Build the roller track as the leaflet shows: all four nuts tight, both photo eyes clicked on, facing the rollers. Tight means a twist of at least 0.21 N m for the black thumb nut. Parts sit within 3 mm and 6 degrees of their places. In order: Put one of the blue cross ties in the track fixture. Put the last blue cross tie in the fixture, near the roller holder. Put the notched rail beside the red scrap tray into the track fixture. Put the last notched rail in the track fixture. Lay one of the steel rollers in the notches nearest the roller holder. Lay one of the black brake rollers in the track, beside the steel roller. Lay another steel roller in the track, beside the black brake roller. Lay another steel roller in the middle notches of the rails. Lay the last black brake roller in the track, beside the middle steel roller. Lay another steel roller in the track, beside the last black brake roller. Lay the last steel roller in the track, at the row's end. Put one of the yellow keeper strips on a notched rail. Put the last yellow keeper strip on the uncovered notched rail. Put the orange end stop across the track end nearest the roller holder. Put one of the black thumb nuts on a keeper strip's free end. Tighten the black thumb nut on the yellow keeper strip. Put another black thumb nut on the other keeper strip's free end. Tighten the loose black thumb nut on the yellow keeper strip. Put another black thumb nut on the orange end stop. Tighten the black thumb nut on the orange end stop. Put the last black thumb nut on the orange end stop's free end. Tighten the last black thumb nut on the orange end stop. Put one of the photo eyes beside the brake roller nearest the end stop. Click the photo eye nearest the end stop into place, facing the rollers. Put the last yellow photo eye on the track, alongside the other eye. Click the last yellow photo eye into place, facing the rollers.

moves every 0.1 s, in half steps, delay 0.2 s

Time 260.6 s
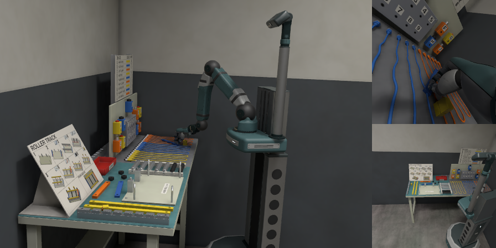C511 R492654868470592525430461559000t514543623i516556626m506544575e541530831

R498506490500498500500t502489503
R495504478500496500500t502488503
R492504468498494499500t503488503
R489504463498492499500t503487503
R489504463500492500500
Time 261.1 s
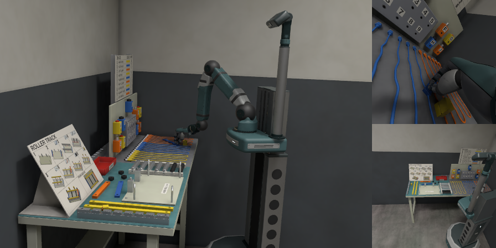C511 R492654866469592525429460558000t514542623i516556626m506544575e541529831

R489504463500490500500
R487506462498490499500t500492502
R487506462498490499500
R489504463500490500500
